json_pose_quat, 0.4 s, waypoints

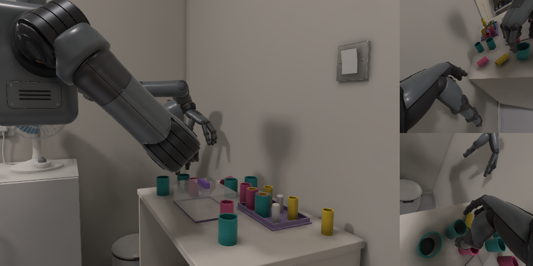R 499 99 85, -1 1 -100, 86 51 0, 40, tips 17 8 124, 27 85 125, 6 44 74, -13 40 67. L 659 283 150, 0 1 -100, -50 87 1, 96, tips 17 13 122, 29 -106 123, 6 -107 125, -18 -107 121. Camera 26 -845 319, 49 87 -10, 87 -49 1
{"right": {"position": [0.499, 0.099, 0.085], "rotation": [0.004, -0.495, -0.869, -0.001], "gripper": 0.040, "thumb": [0.017, 0.008, 0.124], "index": [0.027, 0.085, 0.125], "middle": [0.006, 0.044, 0.074], "ring": [-0.013, 0.040, 0.067]}, "left": {"position": [0.659, 0.283, 0.150], "rotation": [0.002, 0.258, -0.966, -0.004], "gripper": 0.096, "thumb": [0.017, 0.013, 0.122], "index": [0.029, -0.106, 0.123], "middle": [0.006, -0.107, 0.125], "ring": [-0.018, -0.107, 0.121]}}

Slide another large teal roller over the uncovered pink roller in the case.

{"right": {"position": [0.499, 0.099, 0.068], "gripper": 0.033, "thumb": [0.017, 0.012, 0.124], "index": [0.027, 0.080, 0.125]}}
